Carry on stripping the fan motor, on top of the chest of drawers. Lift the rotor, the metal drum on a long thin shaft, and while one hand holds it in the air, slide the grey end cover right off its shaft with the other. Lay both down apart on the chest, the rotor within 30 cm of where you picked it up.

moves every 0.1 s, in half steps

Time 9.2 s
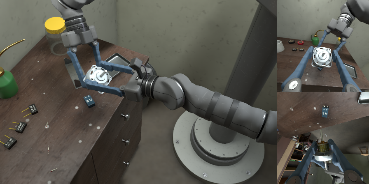C552 R467686402527576441572525565042e507640501 L468675402413524542544503590070e602654342

R497506503 L512476496
R492510505 L514470497
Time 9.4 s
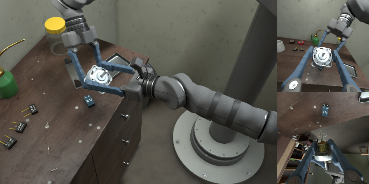C552 R468685401527575440571526565042e507640501 L469674402412524542544504590070e603655342

R490514509 L517466496
R491516507 L519468494
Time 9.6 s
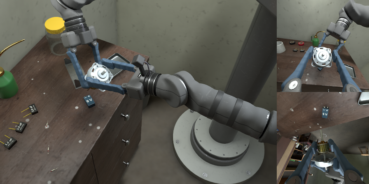C552 R466687403527576441572525565042e507640501 L470671402412524542544503590070e604654340

R498504499 L513480494
R497504501 L510480495
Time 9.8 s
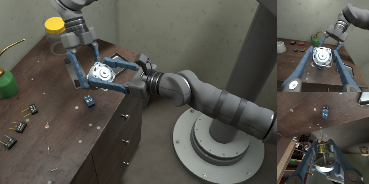C552 R466688402527576441572525565042e507640501 L472669401412524542544503590070e605653339

R495506502 L513472494
R495506502 L518466492
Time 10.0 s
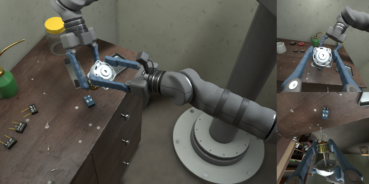C552 R466688403527576441572525565042e507640500 L472668401413524542544503590070e606652339

R495508502 L521464491
R495508502 L519468494
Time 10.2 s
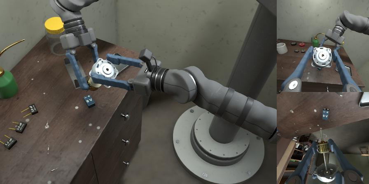C552 R465689403527576441572525565042e508640500 L474664400412524542544503590070e607651337

R497506503 L512478496
hold
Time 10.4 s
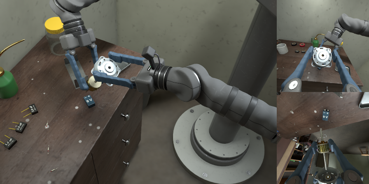C552 R465690403527576441572525565042e508640500 L476662399412524542544503590070e609650336

hold
hold
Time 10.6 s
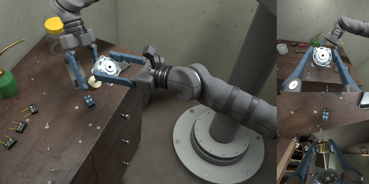C552 R465690403527576441572525565042e508640500 L476661399413524542544503590070e609650336

hold
R502502507506500502500 L490500492498500499500
R505504515511502506500e492494521 L477500483498498495500
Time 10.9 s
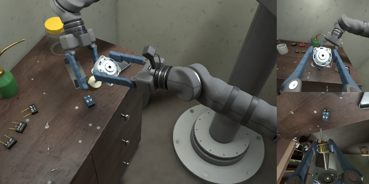C552 R465690403527576441572525565042e508640500 L476661399413524542544503590070e608649336

R507510526521504512500 L455502466495498490500
R510514536530506516500 L437506453496496483500
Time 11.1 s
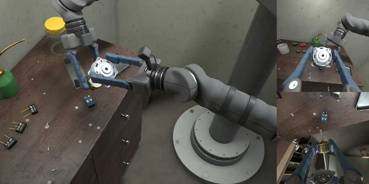C552 R465690405523580445572524565042e507639503 L473661397413526541544503590070e606646335

R512518541538506519500 L422518441493494480500
R512520543540506519500 L416534434492492476500
